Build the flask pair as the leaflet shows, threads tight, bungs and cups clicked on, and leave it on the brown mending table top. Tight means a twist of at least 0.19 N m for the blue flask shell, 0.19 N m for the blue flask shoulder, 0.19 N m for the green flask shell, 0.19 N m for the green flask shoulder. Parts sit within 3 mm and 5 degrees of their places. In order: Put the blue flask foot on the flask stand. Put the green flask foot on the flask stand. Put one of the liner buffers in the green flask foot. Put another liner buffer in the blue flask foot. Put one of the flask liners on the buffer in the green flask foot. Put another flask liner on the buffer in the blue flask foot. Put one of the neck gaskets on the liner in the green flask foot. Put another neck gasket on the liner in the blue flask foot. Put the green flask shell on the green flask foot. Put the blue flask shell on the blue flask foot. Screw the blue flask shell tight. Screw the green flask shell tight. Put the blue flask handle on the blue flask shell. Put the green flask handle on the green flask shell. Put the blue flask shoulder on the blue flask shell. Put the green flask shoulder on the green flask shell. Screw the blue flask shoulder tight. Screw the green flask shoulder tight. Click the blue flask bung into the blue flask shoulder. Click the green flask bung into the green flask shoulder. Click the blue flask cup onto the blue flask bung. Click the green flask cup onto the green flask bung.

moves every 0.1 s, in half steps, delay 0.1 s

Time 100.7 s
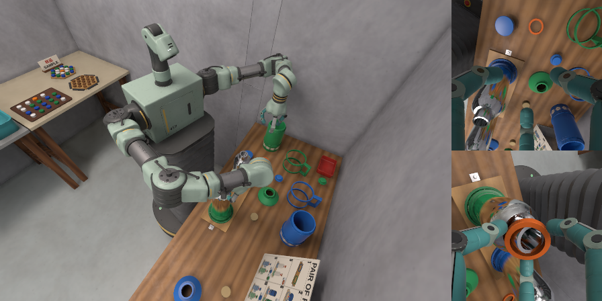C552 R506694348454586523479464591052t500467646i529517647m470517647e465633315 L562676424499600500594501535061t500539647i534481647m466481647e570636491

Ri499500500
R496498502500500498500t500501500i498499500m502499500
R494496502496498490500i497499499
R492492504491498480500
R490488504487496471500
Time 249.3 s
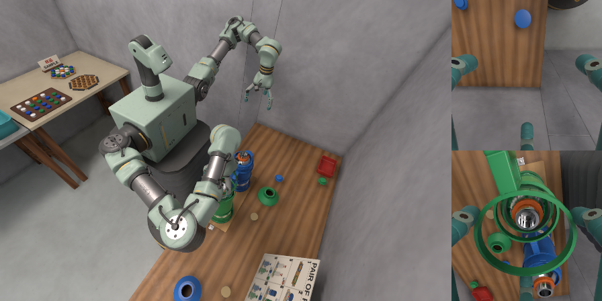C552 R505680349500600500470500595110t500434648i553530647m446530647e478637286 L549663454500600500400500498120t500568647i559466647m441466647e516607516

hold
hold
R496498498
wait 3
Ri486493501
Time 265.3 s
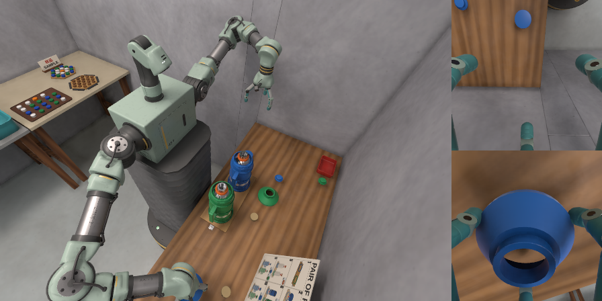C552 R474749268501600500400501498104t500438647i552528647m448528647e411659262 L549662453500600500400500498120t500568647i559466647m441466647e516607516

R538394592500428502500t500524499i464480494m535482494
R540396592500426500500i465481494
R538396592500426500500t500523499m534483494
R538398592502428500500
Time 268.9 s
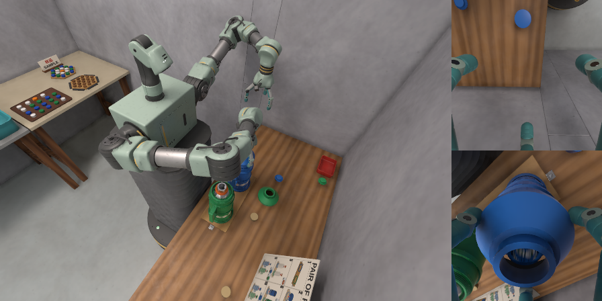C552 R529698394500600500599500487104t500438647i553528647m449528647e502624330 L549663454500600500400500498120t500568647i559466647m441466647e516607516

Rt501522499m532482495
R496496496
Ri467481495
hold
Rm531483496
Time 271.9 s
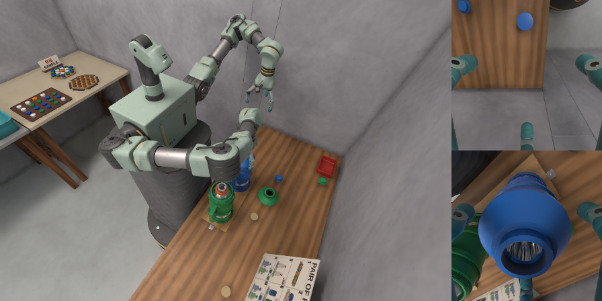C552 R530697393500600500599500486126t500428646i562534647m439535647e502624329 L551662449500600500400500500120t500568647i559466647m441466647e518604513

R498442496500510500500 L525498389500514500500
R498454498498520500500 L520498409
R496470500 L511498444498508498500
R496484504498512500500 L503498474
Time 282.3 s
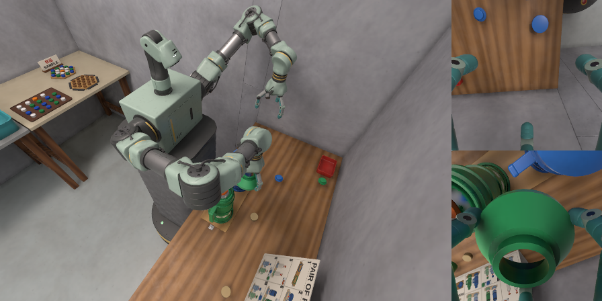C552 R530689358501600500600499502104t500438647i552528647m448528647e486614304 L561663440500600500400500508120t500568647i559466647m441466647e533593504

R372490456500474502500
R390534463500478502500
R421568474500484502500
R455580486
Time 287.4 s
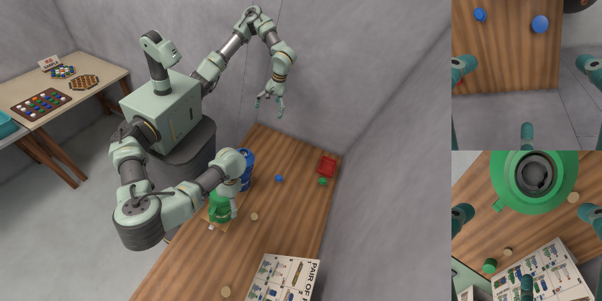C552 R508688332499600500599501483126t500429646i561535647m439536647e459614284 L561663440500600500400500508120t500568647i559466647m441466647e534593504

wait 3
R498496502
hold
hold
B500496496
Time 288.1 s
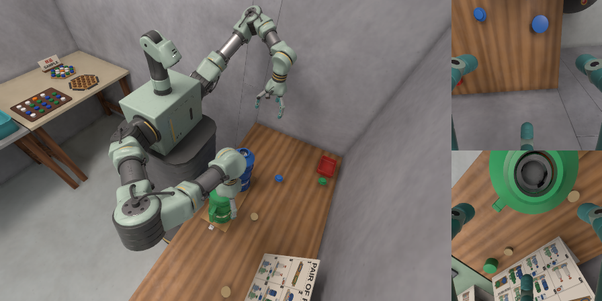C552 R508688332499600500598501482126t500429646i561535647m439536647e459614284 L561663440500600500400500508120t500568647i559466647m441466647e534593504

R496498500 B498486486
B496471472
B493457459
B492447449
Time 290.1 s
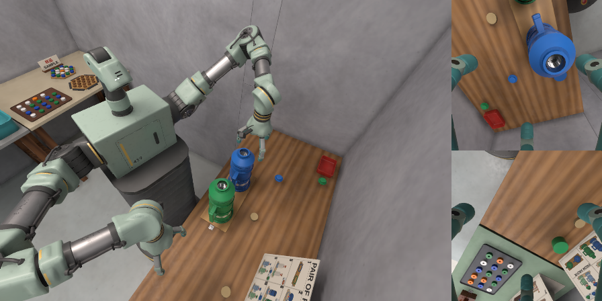C552 R457688289500600500591500458126t500429646i561535647m439536647e398614255 L537662379501600500406500533120t500568647i559466647m441466647e527593449

R556488577500484500500i503502500m497501500 L492508510500426500500t500506500
R570486593500482500500 L492510510498418500500
R577482606500480500500 L491510512498416500500
R581482610500478500500 L493510512500416500500m499500500e504508504
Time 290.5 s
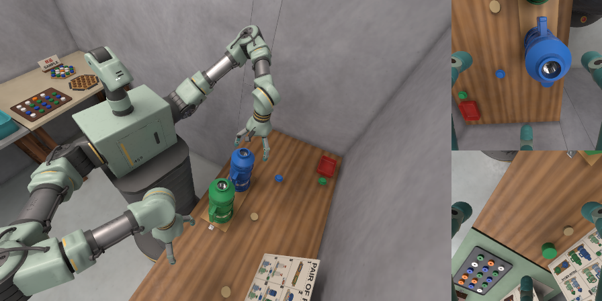C552 R465686299500600500593500464133t500426646i564537647m435537647e410613259 L536664380500600500400500500132t500574647i564463647m436463647e527593450

R581482610500478500500 L493510512500416500500e504508502
R581484610500478498500 L492510510500416500500e506508502
R581486608500478498500 L490510510500416500500e504506502
R579486608500478498500 L490508508500418498500e504506502
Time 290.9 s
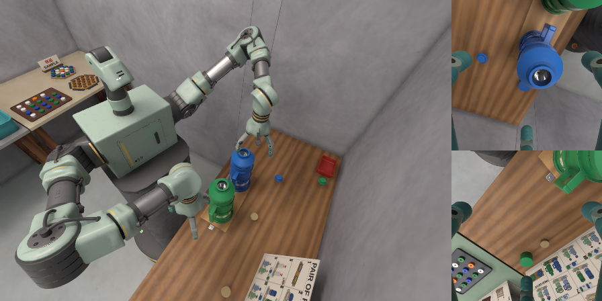C552 R479684316499600500597501476133t500426646i565537647m435537647e429610270 L536666382500600500411500454133t500575647i565463647m435463647e527594451

R579486608500478498500 L492510508500418498500
R581488608500478498500 L492510510500418500500
R579490606502478498500 L492510510498416500500
R575496600502480500500 L492508510498416500500
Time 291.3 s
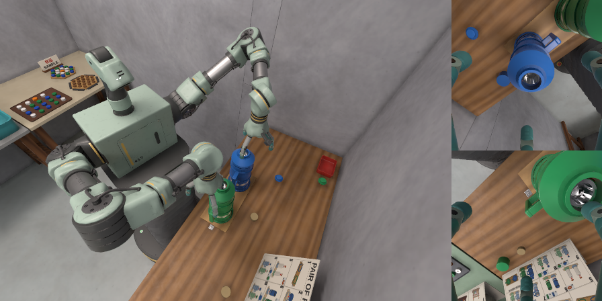C552 R493682334500600499599500488133t500426646i564537647m435537647e446609284 L535668384501600500441501419133t500575647i565463647m435463647e527595452

R558510579500484500500 L492508510500416500500
R537524556500488498500 L492508510500416500500
R517524529500492498500 L490510508500416500500
L490510508500416500500e506512506
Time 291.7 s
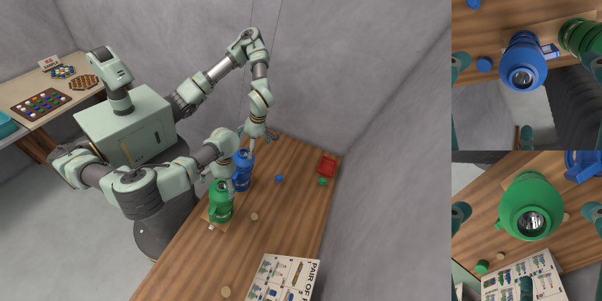C552 R504683348499600499600501498133t500426646i565537647m435537647e456611298 L534670386500600500485500401133t500575647i565463647m435463647e527596454

L490510508500416500500e506514506
L492510510500416500500e506514506
L492510510500416498500e504512506
L494508510500418498500
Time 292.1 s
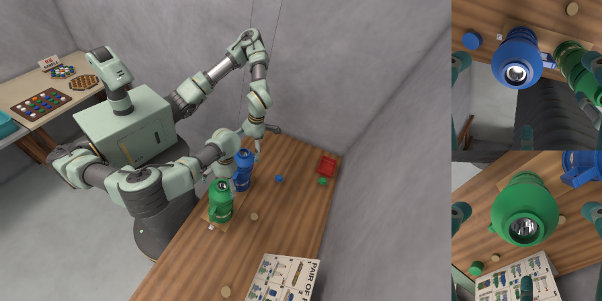C552 R505685350500600500600500500133t500426646i565537647m435537647e458612299 L533672387500600500532500405133t500575647i565463647m435463647e527598455

L492508510500418500500
L492510510500418500500
L492510508500416500500
L492510508500416500500
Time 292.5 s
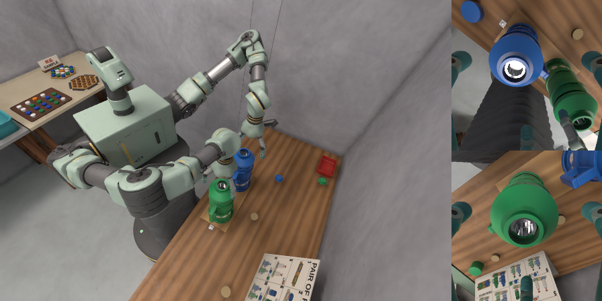C552 R505685350500600500600500500133t500426646i565537647m435537647e458613299 L532674388500600500571500430133t500575647i565463647m435463647e527599457

L492510510500416500500
L492510510500416500500e508516508
L492510510500416500500
R498498500 L492510510500416500500
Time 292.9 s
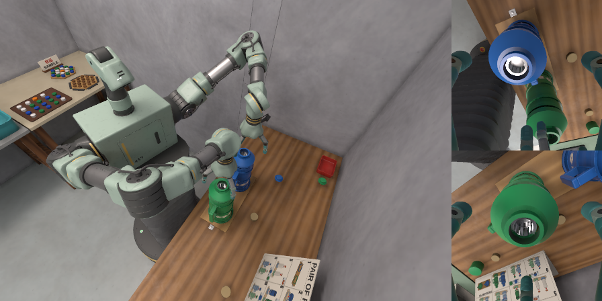C552 R505685350500600500600500500133t500426646i565537647m435537647e458613299 L532676390500600500596500470133t500575647i565463647m435463647e528601458

L492512508500416500500
L492512508500416500500
L494510508500416500500
L494510508500418500500
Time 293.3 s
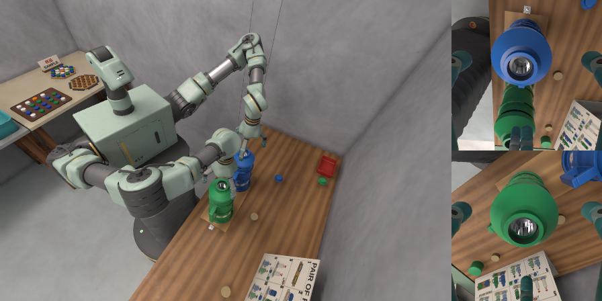C552 R505685350500600500600500500133t500426646i565537647m435537647e458613299 L531679391500600500598500518133t500575647i565463647m435463647e528603459

L494512508500418500500
L494512506500418500500e508520504
L494512506500416500500e508522502
L494512504500416500500e508520502
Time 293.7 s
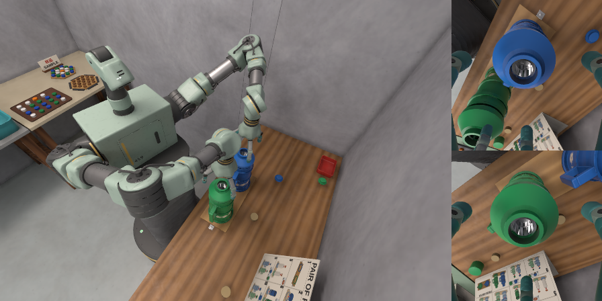C552 R505685350500600500600500500133t500426646i565537647m435537647e458613299 L530681392500600500580500560133t500575647i565463647m435463647e529605460

L494512504500416500500e508518502
R496496500 L494514504500416500500
L494514504500416500500
L496512504500420500500
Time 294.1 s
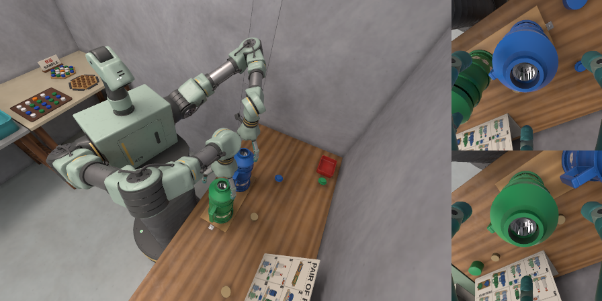C552 R505685350500600500600500500133t500426646i565537647m435537647e458612299 L530683393500600500544500590133t500575647i565463647m435463647e530608461

L496508502500442500500
hold
hold
hold
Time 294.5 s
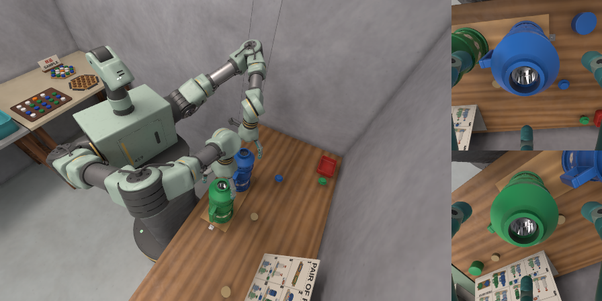C552 R505685350500600500600500500133t500426646i565537647m435537647e458612299 L530686393499600500509500600133t500575647i565463647m435463647e531610462

hold
hold
hold
R496498500
hold
R494498498
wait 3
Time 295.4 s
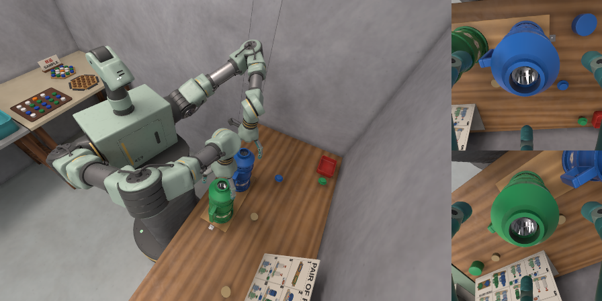C552 R505685350500600500600500500133t500426646i565537647m435537647e457612299 L530686393499600500508500600133t500575647i565463647m435463647e531610462

hold
R494516500500486500500t500504500i499499500m502499500 L494516498500488498500t500496501i496502501m504502501
R492534498500470500500t500511502i490494503m511494503 L492536498500476498500t500485502i481511503m519511503
R492552498500460500500t500503500i498499500m503499500 L490556496502470498500t500496500i495503501m505503501e525532483
R494558498502460498500t500507501i491495502m509495502 L494562496502470500500t500486501i481511501m519511501e532570492
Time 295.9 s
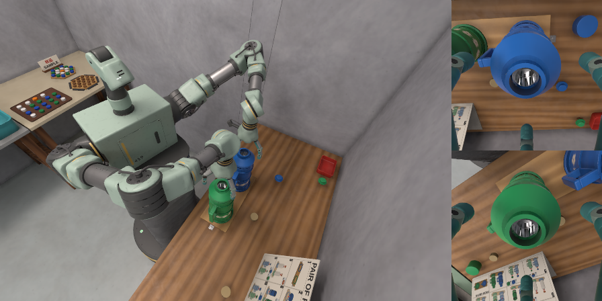C552 R504688349500600500600500506126t500430647i562536647m438536647e458614299 L529688393500600500503500600121t500569648i559466648m441466648e531611461

R496560500502472500500t500515501i479488501m521488501 L496560498500478500500t500506499i507496498m493496498e530586499
R496558500t500499500i499499500m502499500 L498552500e524590505
R496540502t500491499i508505498m491505498 L496534502i512493498m488493498e514560505
R494524502i514508497m485509497 L496516502t500503499e508534502
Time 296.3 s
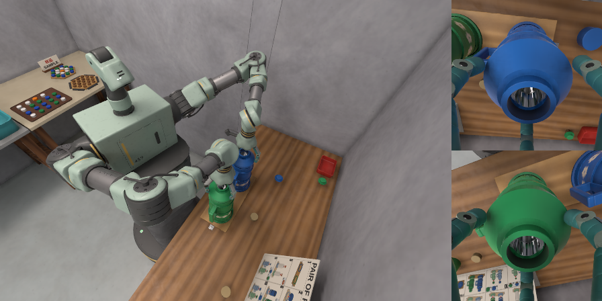C552 R504697349500600501597500524098t500441648i549528649m452527649e459620298 L529698392500600501489499599115t500568648i556468648m444468648e536622460

Rt500495499i508505497m490506497
Ri503502499m497502499
hold
Ri499500501m502499501
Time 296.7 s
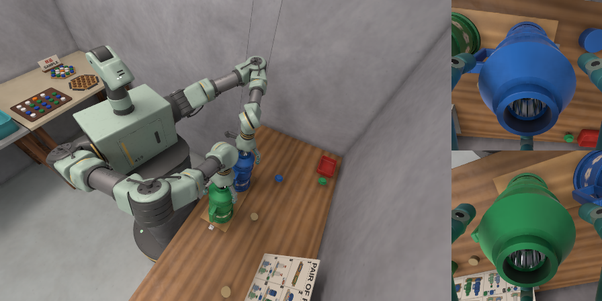C552 R504701349499600500597500524127t500429647i562536646m437536646e460622298 L529700393500600500488500599125t500570647i561465647m439465647e537626460

Rt500513500i492495500m508495500 Lt500490500i493504500m507504500
Ri490494500m511494500 Lt500487500i490506500m510506500
Rt500509500i490494500m510494500 Lt500489500i490506500m510505500
Rt500497500i496498500m505497500 Lt500501501i498501501m502501501
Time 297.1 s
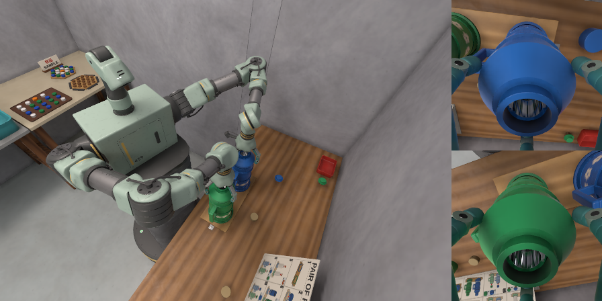C552 R504701349499600500597500524108t500439647i554531647m445532646e460622298 L529700393500600500488500599108t500562647i554469647m446469647e537626461

R498498500t500498501i493496501m508495501 L496498500t500489501i483510501m517510501
R496502500t500513501i476487499m525486499 L496500500t500474499i466519496m534520496
R496504500t500528498i460478492m541477492 L496504500t500466496i459523491m541524491
R494508500t500532497i455476489m545475489 L496506500
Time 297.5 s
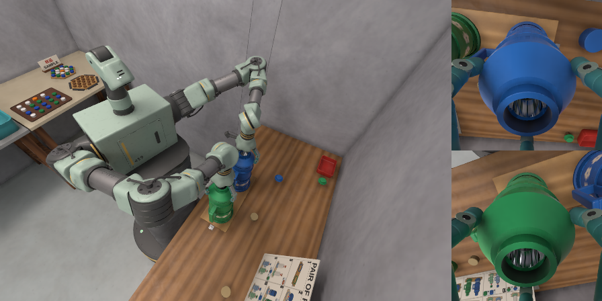C552 R504701349500600501597500524105t500439648i552529647m447529647e460622298 L529700393500600500488500599104t500562647i552470648m448470648e537626461

R496508500m545476489 L496506500i461523492m540523492
Rt500530497
hold
Rt500528497i458477490m543477490
R496508500t500526498i460479492m541479492
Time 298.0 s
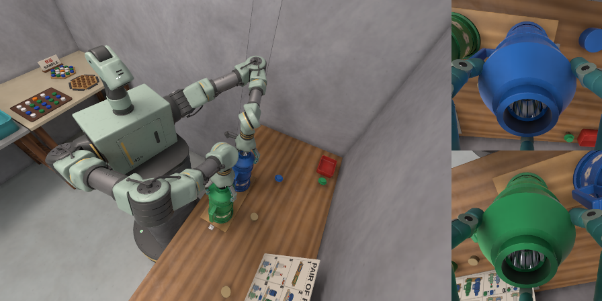C552 R504701349500600500597500524104t500440647i552529647m447529646e460622298 L529701393500600500489500599104t500561647i551470647m448471647e537626460

R496510500t500524499i462480493m539480493 L498508500
R496510500500520500500t500523499i463481494m538481494 L498508502500520500500t500469497i463524492m539522492
R496508500500554500500t500522499i465481494m537482494 L498508502500552500500
R496508500500588500500t500521499i465482494m536482494 L498506502500586500500
R496508500500610500500 L498504500502604500500t500470497i464523493m538521493
R496506500500618500500i465483495m535482495 L498504500502612500500
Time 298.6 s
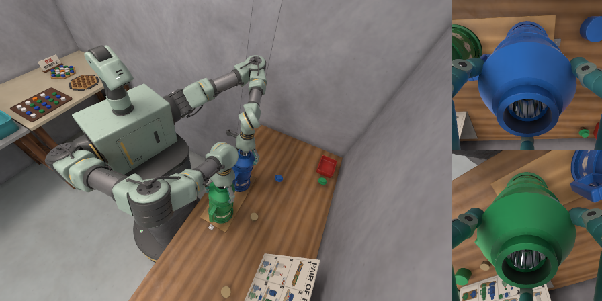C552 R504701349500600500600500502104t500440647i552529647m448529646e460623298 L529701393500600500510500599104t500561647i551470647m448471647e537626460

R496506500500620500500 L496506500500614500500
R496506500500618500500 L496506502500616500500
R496506500500618500500 L498504502500616500500i465523494m536520494
R496506500500618500500 L498504502500614500500
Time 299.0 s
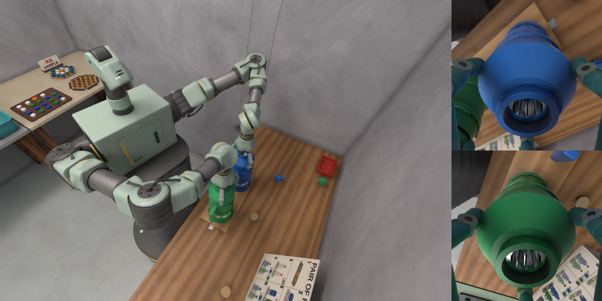C552 R504701349500600500580500440104t500440647i552529647m447529646e460624297 L529701393500600500567500574104t500561647i551471647m448471647e536623460

R496506500500620500500 L498504500500614500500
R496506500500620500500 L498504500500614498500
R496506500500620502500 L498504500500614498500
R496506500500618502500 L498504500500614500500i464524493m536521493
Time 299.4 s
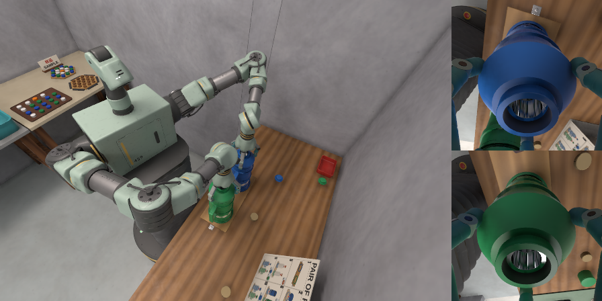C552 R504701349501600500526500403104t500440647i552529647m447529646e460626296 L529701393500600500598500520104t500561647i552471647m449471647e536620459

R496506500500620502500 L498504500500616500500
R496508500500620500500 L498504500500616500500
R496506500500620500500t500520500i465484495m535483495 L498504500498616500500
R496506500500618500500 L498504500498614500500
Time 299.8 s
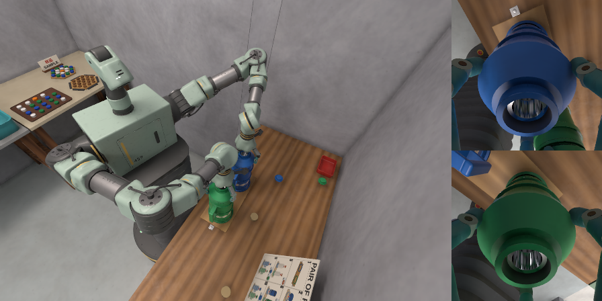C552 R504701349500600500461500408104t500440647i552529647m447529646e460629295 L529701393500600500590500457104t500561647i552471647m449471647e536616458

R498506500500618502500 L498504500498614500500t500471498i464524494m534521494
R498506500500620502500 L498504500500614500500
R498508500500620502500t500521499i464484494m536483494 L498504500500614500500
R496506500500620500500 L498506500500616500500
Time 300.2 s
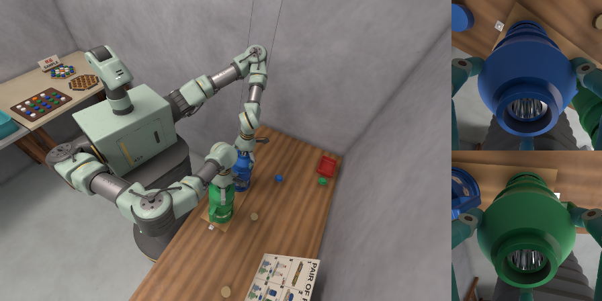C552 R504701349500600500413500451104t500440647i552529647m448529646e461632295 L529701393500600500547500412104t500561647i552471647m449471647e535613456

R496506500500618500500 L498504500498616500500
R496506500500620500500 L498504500498616500500
R498506500502620500500 L498504500498614500500
R498506498502620500500 L498504498500614500500
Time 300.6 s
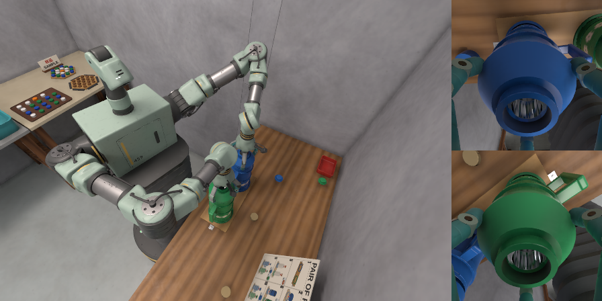C552 R504701349500600499401500516104t500440647i552529647m448529646e461635295 L529701393500600500484500401104t500561647i552471647m449471647e534609454

R496506498502618500500 L498506498500614502500
R496506498500618500500 L498504498500614502500i465525493m535522493
R498508500500620500500 L496504500500614502500
R498506500500620500500 L496506500498614500500
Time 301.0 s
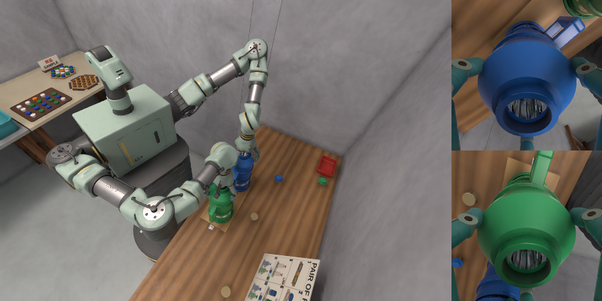C552 R504701349500600500432500573104t500440647i552529647m448529646e461639294 L529701393500600501429500430104t500561647i552471647m449471647e533605452

R496506498502620500500 L496506500500616502500
R496506498502620500500 L496504500500616502500
R496508498502620500500 L496504500500616502500i466525494m534521494
R496506498500620500500 L496504500500614502500
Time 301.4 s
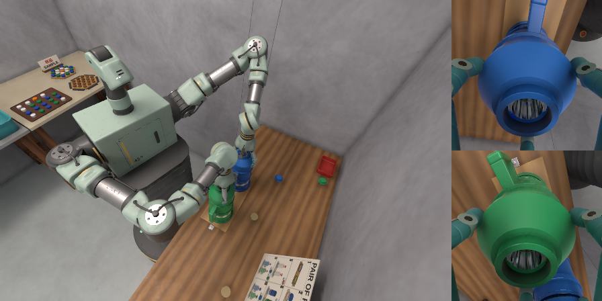C552 R504701349500600500492500600104t500440647i552529647m447529646e461644294 L529701393500600500401500486104t500561647i552471647m449471647e533601449

R496506500500618500500i464485494m537484494 L496504500500614502500
R496506500500618500500 L494506500502614500500
R496508500500620500500 L494506500502614500500
R496506500500620500500 L494504502502614500500
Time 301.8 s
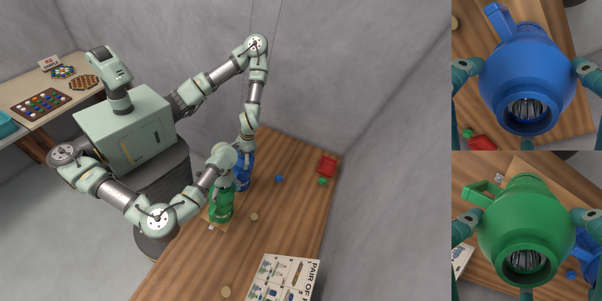C552 R504702349500600500555500583104t500440647i552529647m448529646e461649294 L529701393500600500412500548104t500562647i552471647m449472647e532598447

R496506500500620500500 L496504502502614502500
R496506500500610500500 L496506502502606502500
R496508500500578500500 L496506502500576502500
R496506500500544500500 L496504502500542500500
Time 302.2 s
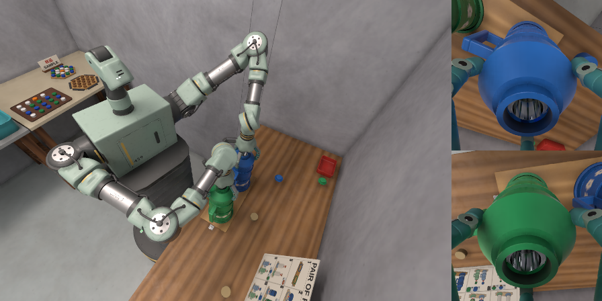C552 R504702349500600500595500532104t500440647i552529647m448530646e461657296 L529701392500600500458500591104t500562647i552471647m449472647e531595445

R496506500
hold
hold
Rt500519500i466484495m534484495 L496504502502500500500i467523495m532520495
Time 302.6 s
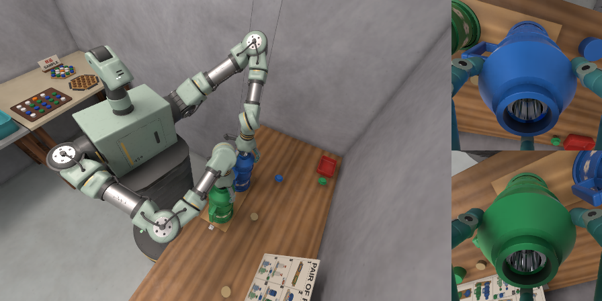C552 R504702349500600501599500514104t500440647i552529647m448530646e461664298 L529701392500600500475501597104t500562647i552471647m449472647e531595445

R496502500t500509500i483493500m517493500 L496502502t500486501i484512500m516510500
R496498500498492500500t500499500i500500501m500500501 L496498502502492500500t500501500i500500501m500500501
R496498500498456500500t500498500i501501500m499501500 L496498502502458500500t500501500i501499500m499499500
R496498500500412500500t500497500i502501500m498501500 L496498502500416500500t500502500i502499500m498499500
R496498500500376500500t500497500i503501500m498502500 L496498502500382500500t500503500i503499500m497499500
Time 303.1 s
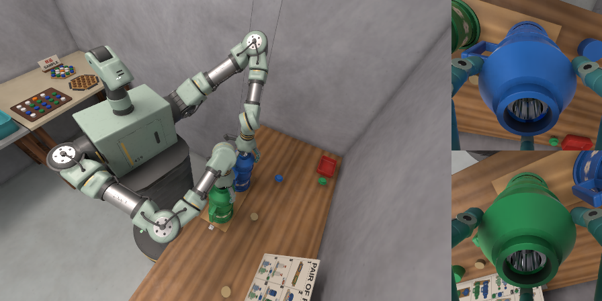C552 R504702349500600500598500519108t500438647i554530647m446531647e461663298 L529701392500600500470500595108t500564647i554470648m447470648e530595444

R496496500500360500500t500492500i507504500m494504500e503440484 L496498502500368500500t500509499i508495500m492496500
R496496500500356500500m494504500 L496498502500364500500t500507499m491494499
R496496500500356500500 L496498500500364500500t500504500i503497499m495496499
R496498500502358500500 L496498500500364500500t500499500i500499499
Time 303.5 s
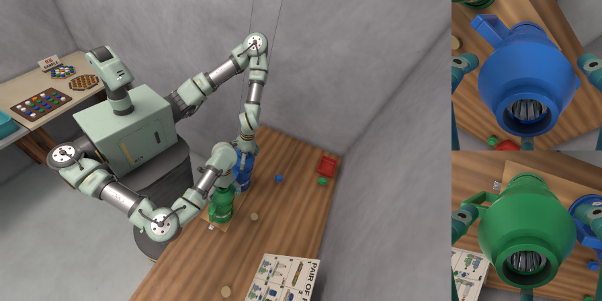C552 R504702349500600500560500580122t500431647i560534647m440534647e461655295 L529701393500600500416500555124t500571646i561466648m440466648e531598447

R498498500502358500500t500500499i500501500 L496498500500364500500t500499500
R498498500502356500500 L496498500500364500500
R498498500500356500500 L498498500500364500500
R496498500500356500500 L498496500500364500500
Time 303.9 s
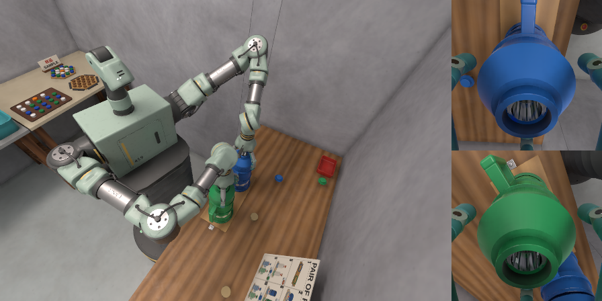C552 R504702349500600500484500599125t500430647i561535647m439535647e461647294 L529702393499600500402499481125t500571646i561465647m438465647e532601449

R496498500500356500500 L498496502500364500500
R496496500500356500500e500466502 L496496500500364500500
R496496500500356500500 L496498500500364500500
R496498500500356500500 L496498500500364500500
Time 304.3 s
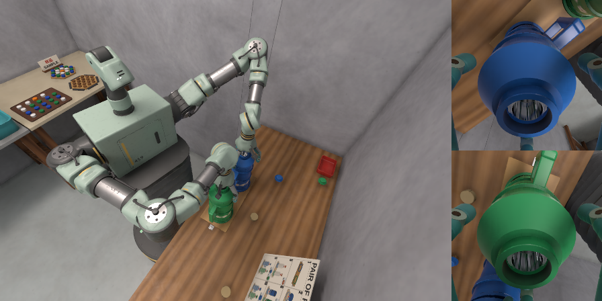C552 R504702349499600500417500556125t500430646i561535647m439535647e461640294 L529701393499600500442499418125t500571646i561465647m438465647e533604452

R496498500502356500500e500478502 L496498500500364498500e507528512
R496498500502356500500 L496498500500364498500
R496496500502356500500 L496498500500364500500
R496496500500356498500e500478504 L496498502500364500500
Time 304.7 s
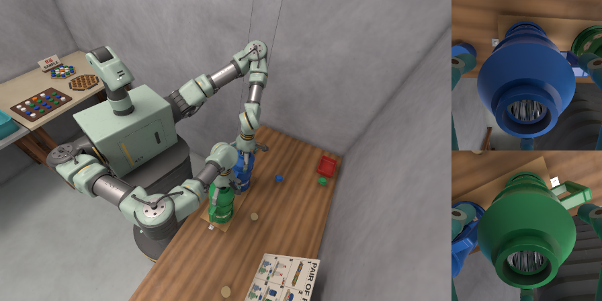C552 R504702349499600500402499478125t500430646i561535647m439535647e461636294 L529701393500600499515499401125t500571646i561465647m438465647e534608454

R498496500500356498500 L496496502500364500500
R496498500500356500500 L496496502500364500500
R498498500500356500500 L498496500500364500500
R496498500500356500500 L496498500500364500500
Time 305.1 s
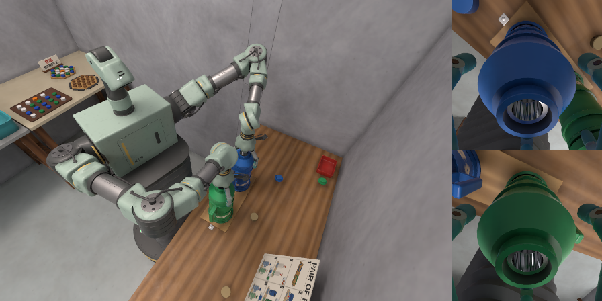C552 R504702349500600500449500414125t500430646i561535647m439535647e461632295 L529701393500600499580499440125t500571646i561465647m438465647e534612456

R498498500500356500500 L498498500500364500500
R496498500500356500500 L496498500500364500500e508528506
R496498500500356500500 L496498500500364500500
R496496500500356500500e500490504 L496498500500364500500
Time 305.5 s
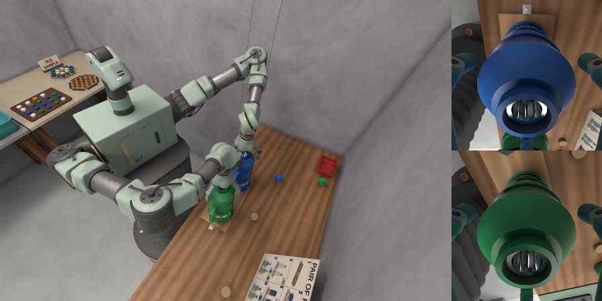C552 R504702349500600500527500404125t500430646i561535647m439535647e460627296 L529701393501600499599500512125t500571646i561465647m438465647e535616458

R498496500500356500500 L496498500500364500500
R498498500502356500500 L498498500500364500500
R498498500500362500500 L496496500500368500500
R496498500500386500500 L498496500500394500500
